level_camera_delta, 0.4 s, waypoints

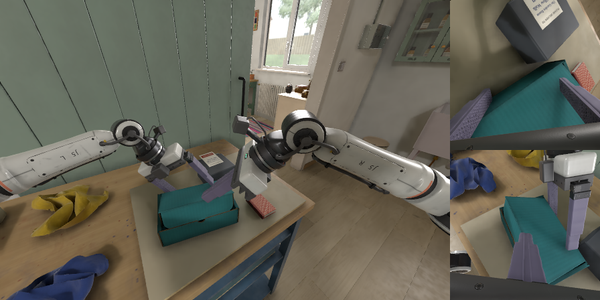R -41 301 287, -67 73 13, 19 0 98, 0. L -104 377 394, 49 85 18, 87 -49 -1, 121. Base. Camera 451, 0 51 86, 100 0 0

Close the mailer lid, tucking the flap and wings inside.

R507550505500495501500 L495475501499500503499 B500500500
